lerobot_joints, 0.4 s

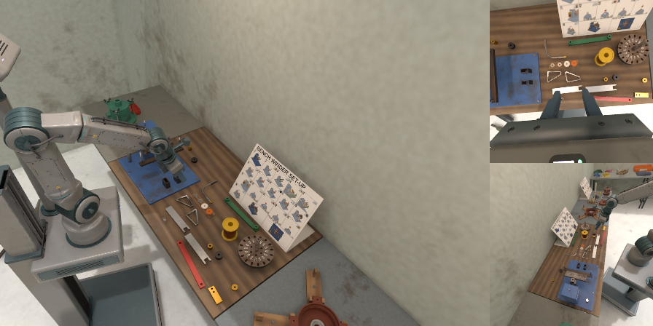R joints -43 -13 -39 129 -4 42 -13, 428 19 1142, 33 12 -94, 33 -94 -1, 40. Torso joints 557. Base. Camera 311 -853 2033, 30 67 -68, 94 -33 9
{"j1.pos": -43.4, "j2.pos": -13.2, "j3.pos": -38.8, "j4.pos": 129.1, "j5.pos": -3.9, "j6.pos": 41.7, "j7.pos": -12.8, "grip.pos": 36, "t1.pos": 557.5, "forward.pos": 0.0, "left.pos": 0.0, "turn_left.pos": 0.0}

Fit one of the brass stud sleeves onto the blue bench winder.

{"j1.pos": -38.1, "j2.pos": 11.2, "j3.pos": -51.7, "j4.pos": 126.9, "j5.pos": 25.2, "j6.pos": 38.3, "j7.pos": -48.4, "grip.pos": 36, "t1.pos": 557.5, "forward.pos": 0.0, "left.pos": 0.0, "turn_left.pos": 0.0}
